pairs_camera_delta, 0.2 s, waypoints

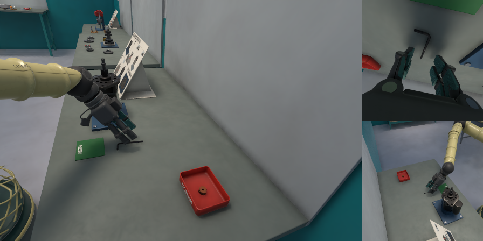R -189 42 677, 47 66 58, -25 -53 81, 50. Base. Camera 464, 9 -84 -53

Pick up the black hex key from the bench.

position x=+0 y=+10 z=+5 rotation rx=+0.1 ry=-0.4 rz=-0.3 grip=-33
